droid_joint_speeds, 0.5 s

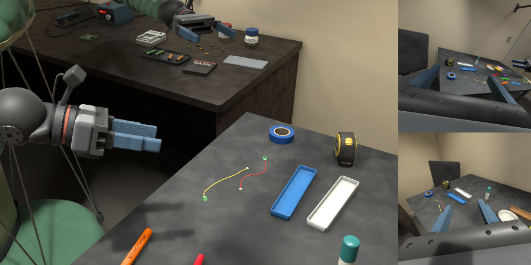R joints -25 24 33 136 53 -48 153, 544 -509 212, 95 13 -29, 20 -95 23, 60. L joints 36 46 -63 124 5 -14 -127, 665 -5 206, 56 -82 -7, -82 -57 11, 110. Torso joints 718. Camera 628 -1095 587, -1 85 -53, 100 -1 -2

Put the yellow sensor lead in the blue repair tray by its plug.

[0.46, -0.09, -0.41, -0.16, -0.33, -0.62, 0.03, 0.63, 0.00, 0.00, 0.00, 0.01, 0.00, -0.01, 0.00, 0.00, -0.001]
